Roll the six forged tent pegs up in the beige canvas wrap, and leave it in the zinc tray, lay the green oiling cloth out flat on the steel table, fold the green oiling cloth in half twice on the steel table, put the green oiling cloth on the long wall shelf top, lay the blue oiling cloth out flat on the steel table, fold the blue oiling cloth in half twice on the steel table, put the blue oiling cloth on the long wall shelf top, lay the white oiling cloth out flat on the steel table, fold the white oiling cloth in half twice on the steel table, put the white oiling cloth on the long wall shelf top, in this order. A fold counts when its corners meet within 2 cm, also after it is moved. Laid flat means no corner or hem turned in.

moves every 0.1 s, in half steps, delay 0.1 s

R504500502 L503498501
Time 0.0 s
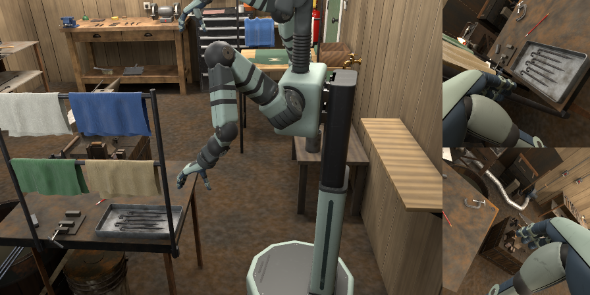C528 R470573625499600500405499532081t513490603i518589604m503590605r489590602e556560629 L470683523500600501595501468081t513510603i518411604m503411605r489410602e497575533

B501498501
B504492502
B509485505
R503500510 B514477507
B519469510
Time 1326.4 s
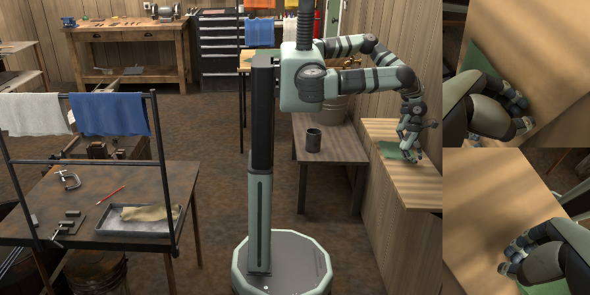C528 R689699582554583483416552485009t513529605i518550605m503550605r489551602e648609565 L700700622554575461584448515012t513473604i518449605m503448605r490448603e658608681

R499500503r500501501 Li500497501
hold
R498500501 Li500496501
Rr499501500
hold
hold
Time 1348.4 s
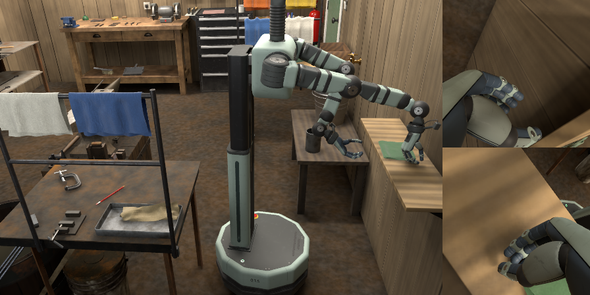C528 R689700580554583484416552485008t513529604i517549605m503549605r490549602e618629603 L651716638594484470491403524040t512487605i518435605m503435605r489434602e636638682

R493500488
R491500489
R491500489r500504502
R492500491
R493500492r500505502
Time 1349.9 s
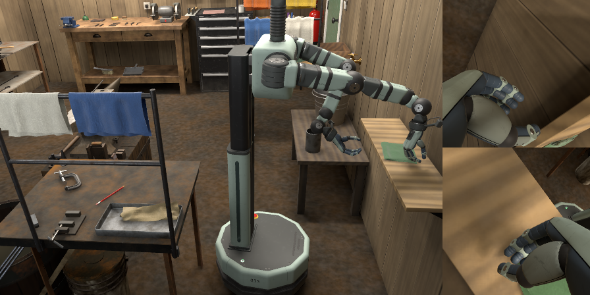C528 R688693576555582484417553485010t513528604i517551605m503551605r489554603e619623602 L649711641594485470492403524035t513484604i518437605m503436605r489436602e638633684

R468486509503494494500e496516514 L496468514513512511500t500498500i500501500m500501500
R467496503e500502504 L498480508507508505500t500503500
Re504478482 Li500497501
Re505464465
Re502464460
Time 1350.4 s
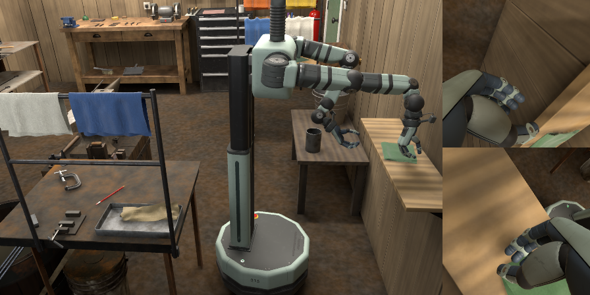C528 R684691577558581487419556484013t513527604i518552605m503552605r489553602e620621601 L648706643592492462499401517032t513482604i518438605m503438605r489437602e641627688

Re503468464
Re499470470
Re500474479
Re499476487
Re501478493
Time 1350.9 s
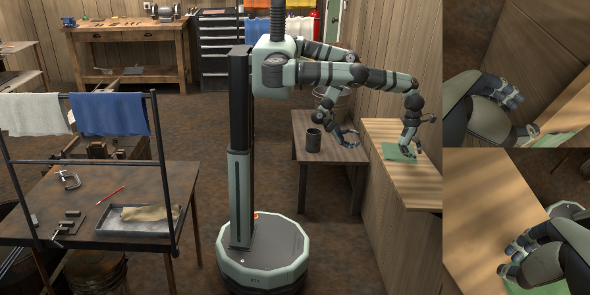C528 R684691577558580487419556483013t513527604i518552605m503552605r489553602e619612593 L648706643592492462498401517033t513483604i518438606m503438605r489437602e641627688

R493498499e502480495
Re498480501
R477500504502498499500t500499500i500502500m500501500r500501500 L498490504505504504500i500501500r500501500
R451496514506496494500 L497474511513512511500
R434492521508494491500t500498500i500502500m500502500r500502500 L494462515518518515500i500501500r500502500e519476599
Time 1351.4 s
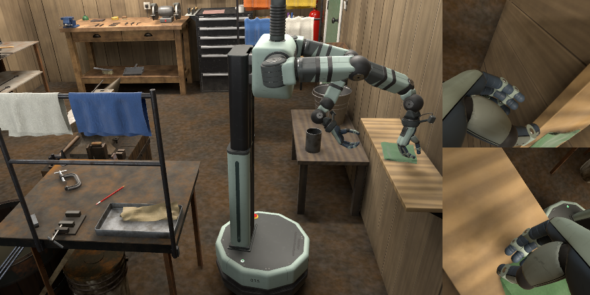C528 R682691577558580488419556483013t513526604i518552605m503552605r489553602e619606590 L648706643592494461500401516033t513483604i518438606m503438605r489437602e641626689

R428490527507492489500t500498500m500502500 L493458511521522516500t500496500i500503499m500502499r500501500e509500633
R429492529507490489500i500501500 L494460506520522514500t500499501i500502500m500502500r500501500e493534646
R441492526508492491500t500498500i500502500m500502500r500502500 L498466505517520513500t500498500i500503500r500501500e475556622
R453496518506494494500 L504470507517518513500t501492498i500505499m500503499e478542570
R460496514506494494500t500498500 L506470503520520514500t500499500i500501500m500501500r500501500e493508520
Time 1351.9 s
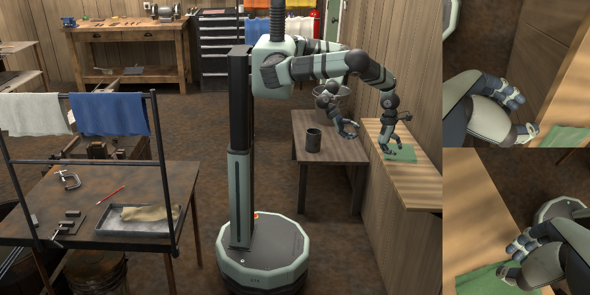C528 R665689584567574498427566483019t512524605i518555605m503555605r489556602e608594567 L647696645581516444516401496028t513481604i518441605m503440605r490439602e640632723

R457496513506494494500i500501500m500501500 L506468499522520515500i500498500r500501500e510478490
R456494511505496493500i500501500m500501500r500501500 L505470497523522517500t499502501i500499501r500502500
R457494513503496494500t500499500i500501500m500501500 L502470496523522517500i500499500m500501500
R458494515504496495500t500498500i500502500m500502500r500502500 L502470496523522517500m500501500
R460494515506494494500 L502474496523522517500i500501500m500502500r500501500
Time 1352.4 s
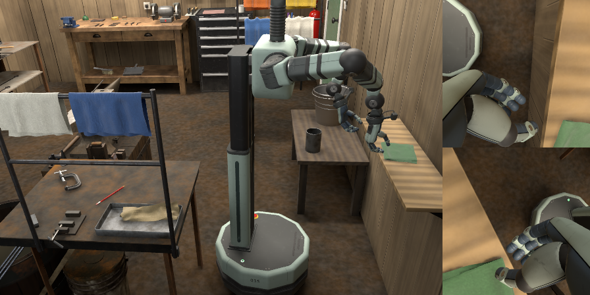C528 R655688587571570503431571482022t512522604i518557605m503557605r489557602e604592561 L648690644567536435526407475026t513480604i518442605m503441605r490441602e643625721

R464494513505494493500 L502476495523522517500i500499500m500499500r500501500
R465496511505496493500 L501478493524524518500t501494499i500503500m500501500r500501500e509450474
R469496511505496493500t501499500i500501500m500501500r500501500 L502480492524524518500t500499500i500501500r500501500e505442468
R471496510505494493500 L502484492522522518500t500496500i500502500r500501500e502440462
R474496508504496495500t500498500i500501500m500501500r500502500 L501488493521524516500t501490497i500506498m500503499r500501500e501454469
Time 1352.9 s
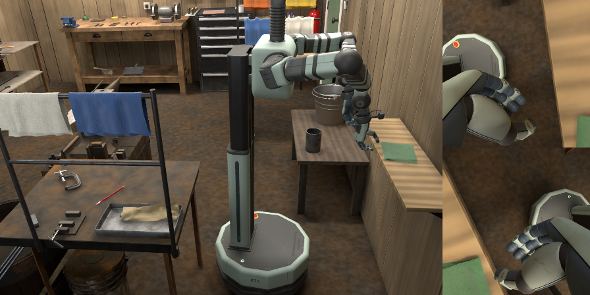C528 R646687591575565510437576483026t512520604i518558605m503558605r489559602e598592555 L648685642545560434531420449022t513476604i518443605m503442605r490442602e645611714

R477496508502496496500i500501500m500501500r500501500 L502490495518528511500t500501500i500501500m501500500r500501500
R477498508502496496500i500501500 L502494496512530505500t500503501m500501501
R480496509502498496500 L503496498508534502500m500500501
R482496508m500501500r500501500 L503496498506536499500e498482488
R482496508501498497500 L502496496506536499500
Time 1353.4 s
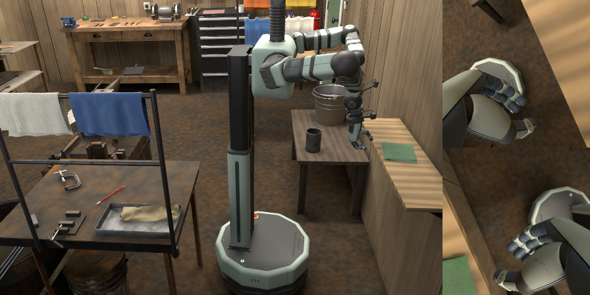C528 R641686593578561515441579483029t512519604i518560605m503560606r489560602e595592552 L648683640522572434521431431020t513476604i518444605m503444606r490444602e644603708

R481496506502498496500t500499500i500501500 L504498495506536499500
R482496505502498496500 L503498494506536499500
R483498507 L503498494506536499500
R483498507501498497500 L504496495506536499500
R483496507m500501500 L502496496506536499500
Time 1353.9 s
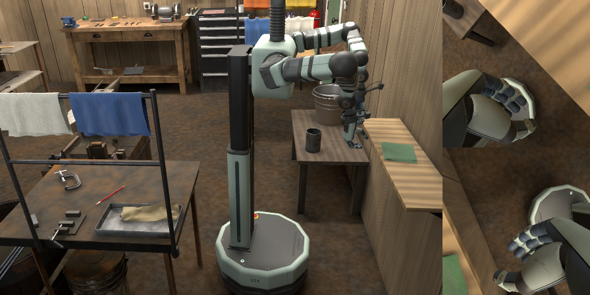C528 R636685595579559517443581483030t512518604i518561605m503561606r489561603e593592550 L649683638498576436493436424020t513477605i518444605m503444606r490444602e644598703

R485496506503498498500 L502496496505536497500
R487496505502498496500t500499500i500501500r500501500 L504496495505536497500
R487498505501498497500 L503498494506536499500
R487498505501498497500 L502498492506536499500
R488498507 L503498494506536499500
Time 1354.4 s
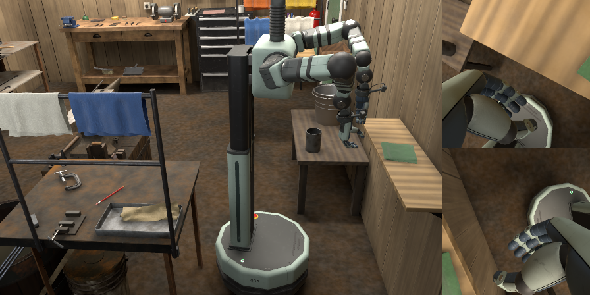C528 R633685596580557519445582483032t512517604i518562605m503562606r489562603e592592549 L650682637481580443469440427020t513477605i518444605m503444606r490444602e643596699

R488498507503498498500m500501500 L504498495506536499500
R490496506502498496500 L502498495506536499500
R489498504501498497500t500499500r500501500 L502498495506534499500
R489498504501498497500 L499496494506536499500
R490498503i500501500 L502496495503536498500
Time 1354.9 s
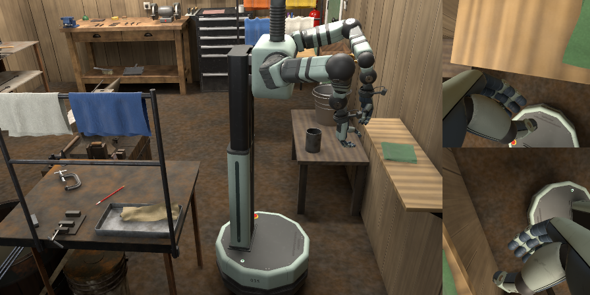C528 R630684597581555521447584484033t512517604i518562605m503562606r489562603e590592547 L650682635465583457445444438020t513477605i518444605m503444606r490444602e641593693

R490498503502498499500 L499498494503536498500e496500481
R491498505502498499500 L499500494503536498500
R491498505501498497500 L499500494502536499500
R491498505 L499498494500536500500
R491498505 L497498495500536500500
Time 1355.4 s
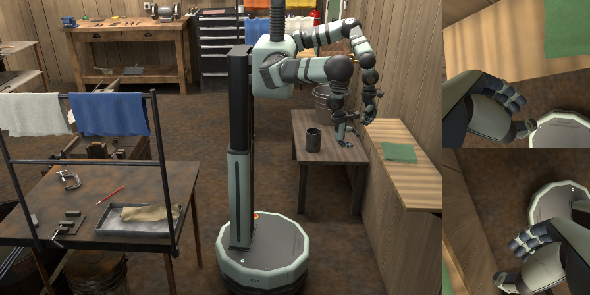C528 R628684598581553523449585484034t512516604i518563605m503562606r489563603e589593546 L650682634454585474426447458020t513477605i518444605m503444606r490444602e640591689

R492498507 L497498495499536498500
R491498505502500499500 L499500494499536498500
R491496505 L499500494499536498500
R493498504 L497500495500536500500
R493498504499498498500t500499500m500501500 L497498495500536500500
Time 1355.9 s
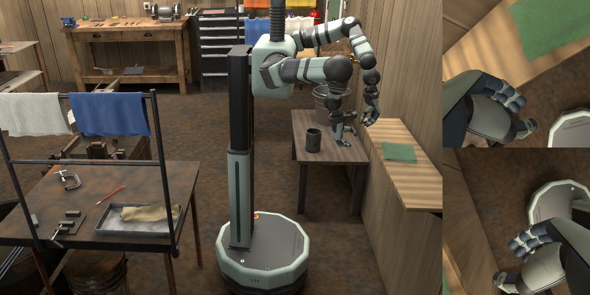C528 R627684598582553524450585485034t512516604i518563605m503562606r489563603e588593545 L650682632449585490416448485020t513477605i518444605m503444606r490444602e639590687

R493498504 L497498495499536498500
R493498504502500499500 L496500493499536498500
R494498506502500499500 L494500494500538500500
R493498504 L494500494500538500500
R493498504 L494500494499536498500
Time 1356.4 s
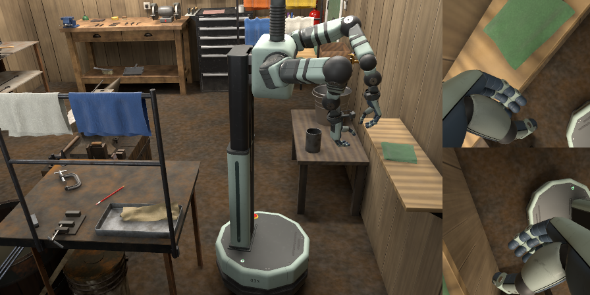C528 R625684599582551525451586485035t512516604i518563605m503563606r489563603e588594545 L649682630449586510416448517020t513477605i518444605m503444606r490444602e637588683

R495498503499500498500i500501500r500501500 L495500496499536498500e499504494
R496498505 L495500496499536498500
R496498505502498499500 L495500496500536500500
R496498505502498499500 L494500494500536500500
L494500494499534498500
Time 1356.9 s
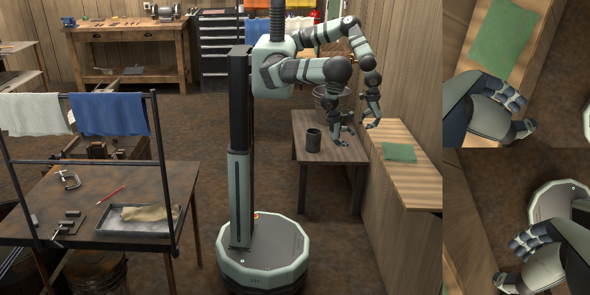C528 R624683599582551526452586485035t512516604i518564605m503563606r489564603e587594544 L649683629456586526426449545020t513477605i518444605m503444606r490444602e636587681

L494500497499530498500
R498498504 L495500498500524500500
R498498504 L495500498500518500500
L498498501500510500500
hold
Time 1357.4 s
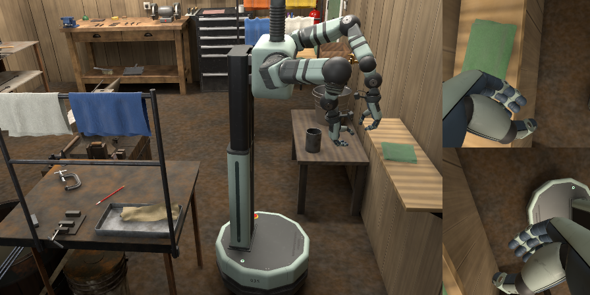C528 R624683599582550526452586485035t512516604i518564605m503563606r489564603e587594544 L648683628464587535437450560020t513477605i518444605m503444606r490444602e635587680

hold
L497500502
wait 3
R500500504 L498498505
R503500505
hold
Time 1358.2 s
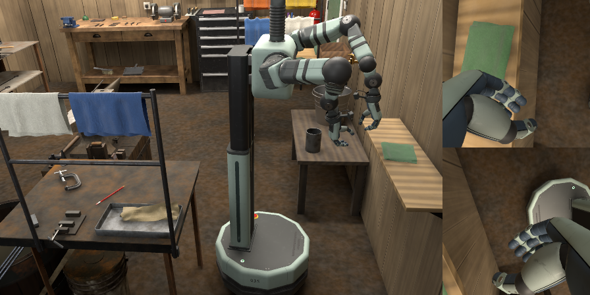C528 R624683599582550526452586485035t512516604i518564605m503563606r489564603e587594544 L648683628464586535438450561020t513477605i518444605m503444606r490444602e635587680

hold
R498498504
hold
B502497502
B508489506
B517477512
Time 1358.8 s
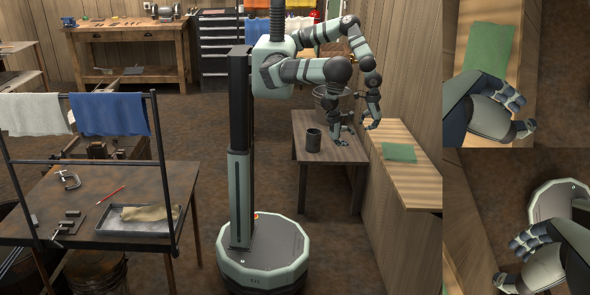C528 R625683599582550526452586484035t512516604i518564605m503563606r489564603e590594543 L649683628464587535438450560020t513477605i518444605m503444606r490444602e636587678

R502502495502500499500 B526465517
B532457521
B536453524
B536453525
B534456523
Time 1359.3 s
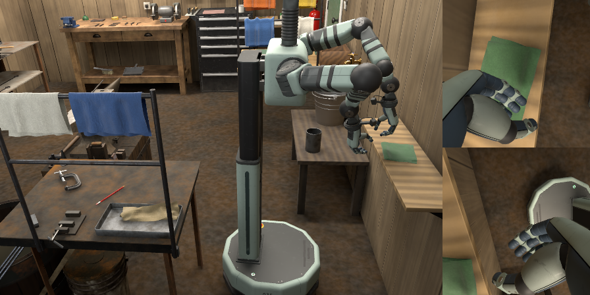C528 R640684581580550532453587482035t512516604i518564605m503563606r489564603e604594526 L661683611461586533434449556020t513477605i518444605m503444606r490444602e643587664

B528463519
B521472515
B512484509
hold
hold
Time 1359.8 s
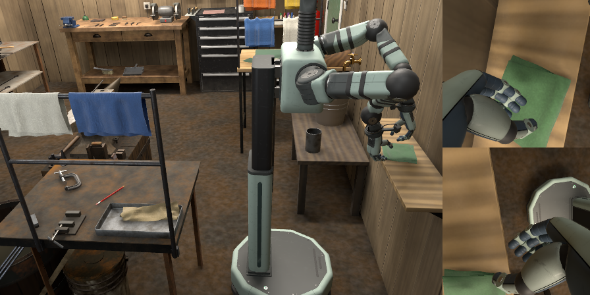C528 R652684569578550537455587479035t512516604i518564605m503563606r489564603e623594511 L672683600460586531431449552020t513477605i518444605m503444606r490444602e652586651

hold
hold
hold
L502502496
hold
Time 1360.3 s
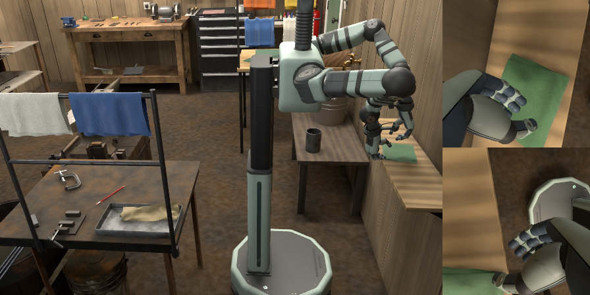C528 R652684570578550537455587479035t512516604i518564605m503563606r489564603e622594510 L671683601460586530431450552020t513477605i518444605m503444606r490444602e652587651

hold
hold
hold
L501504502
L503514501
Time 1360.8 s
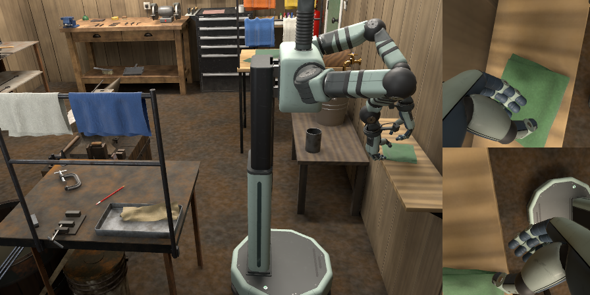C528 R652683570578550537455587479035t512516604i518564605m503563606r489564603e622594510 L671683602460586530431450552020t513477605i518444605m503444606r490444602e652587651

L505526502
L509534504
L512540505
L509544504
L506536503
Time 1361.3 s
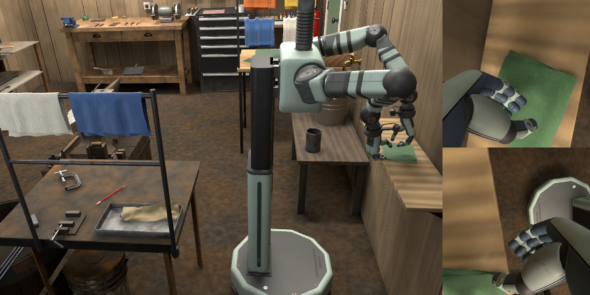C528 R652683570578550537455587479035t512516604i518564605m503563606r489564603e622594510 L674693602460586530431450552020t513477605i518444605m503444606r490444602e653594649

L502526503
L499518503
L498514501
L498512501
L497510502
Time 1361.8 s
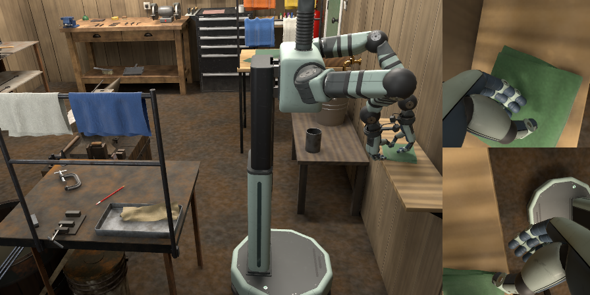C528 R652683570578550537455587479035t512516604i518564605m503563606r489564603e622594510 L675698602460586530431450552020t513477605i518444605m503444606r490444602e654598647

hold
L498502504
hold
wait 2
L497500502500496500500
L497500502499492498500m500500499
